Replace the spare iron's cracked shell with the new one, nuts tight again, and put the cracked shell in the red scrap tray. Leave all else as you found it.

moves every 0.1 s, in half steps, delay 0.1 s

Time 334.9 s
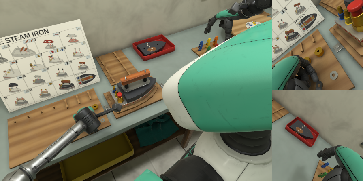C548 R582605413500600500453500588096t515488623i524606624m506606625r490540566l479540559e661589350 L456665348500600500548500412004t518468607i519441608m506456569r490460562l479461555e434593250

L500500500m500500497r500499497l500499498
L500488500
L500474500
L500464500m500499498r499499499l500499499
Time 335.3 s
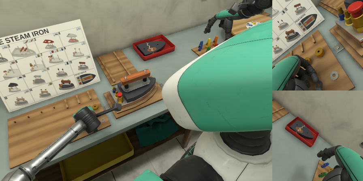C548 R582605413500600500453500588096t515488623i524606624m506606625r490540566l479540559e661589350 L456662348500600500548501412004t518468607i519441608m506456566r490459558l479460553e434593249

L500462500
L502462501
L503464503500502500500e501480498
L506462506500504500500
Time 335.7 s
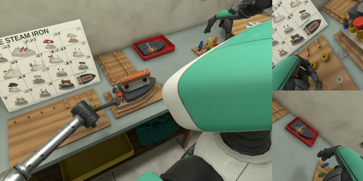C548 R582605413500600500453500588096t515488623i524606624m506606625r490540566l479540559e661589350 L456655348500600500547501412004t518468607i519441608m506455564r490459558l478459553e434590248

L513458511500508500500
L528448522498518499500
L543436536498526499500
L552426545500532500500
